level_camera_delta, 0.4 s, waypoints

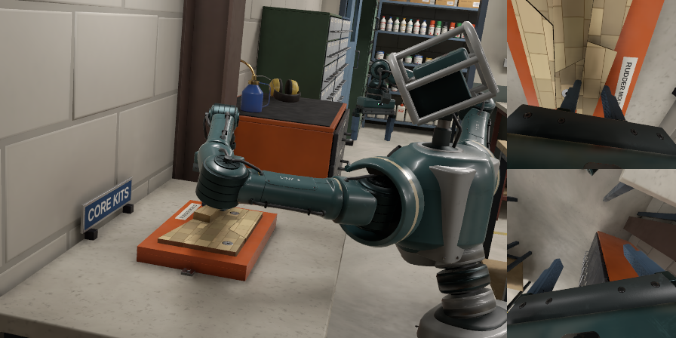R 400 326 1844, 0 100 0, -94 0 -34, 110. L -50 440 1372, -2 100 0, -93 -2 36, 37. Base. Camera 509, 2 24 97, 100 -10 0

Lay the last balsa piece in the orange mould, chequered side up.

R500500500 L501506499500500500495 B500500500
